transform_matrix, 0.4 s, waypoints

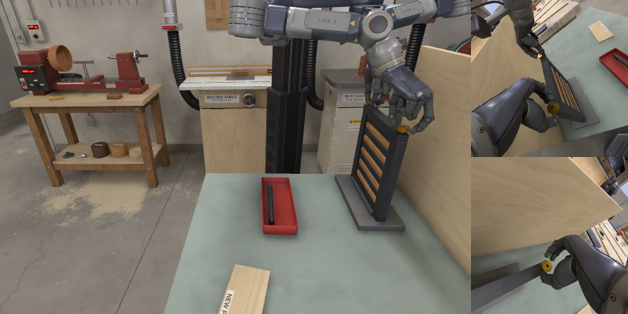R 574 -148 315, 0 0 -100, 97 22 0, 32, tips 14 23 124, 24 69 125, 6 70 125, -10 40 60, -22 40 54. L 382 -38 313, -1 -1 -100, -92 39 0, 33, tips 15 -23 124, 24 -71 125, 7 -71 125, -10 -40 60, -22 -40 54. Base. Camera 973 -791 578, -80 37 -47, 44 90 -3
right matrix: -0.225 0.974 -0.002 0.574 0.974 0.225 -0.004 -0.148 -0.004 -0.003 -1.000 0.315; gripper: 0.032; thumb: 0.014 0.023 0.124; index: 0.024 0.069 0.125; middle: 0.006 0.070 0.125; ring: -0.010 0.040 0.060; little: -0.022 0.040 0.054
left matrix: -0.386 -0.922 -0.007 0.382 -0.922 0.386 -0.008 -0.038 0.010 0.004 -1.000 0.313; gripper: 0.033; thumb: 0.015 -0.023 0.124; index: 0.024 -0.071 0.125; middle: 0.007 -0.071 0.125; ring: -0.010 -0.040 0.060; little: -0.022 -0.040 0.054
base: 0.000 0.000 0.000

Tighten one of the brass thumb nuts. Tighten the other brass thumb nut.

right matrix: -0.754 0.657 -0.003 0.574 0.657 0.754 -0.004 -0.149 0.000 -0.005 -1.000 0.315; index: 0.024 0.070 0.125; middle: 0.006 0.071 0.125; ring: -0.010 0.040 0.064; little: -0.021 0.039 0.057
left matrix: 0.242 -0.970 -0.005 0.382 -0.970 -0.241 -0.006 -0.038 0.004 0.006 -1.000 0.313; gripper: 0.032; ring: -0.010 -0.040 0.064; little: -0.021 -0.039 0.059
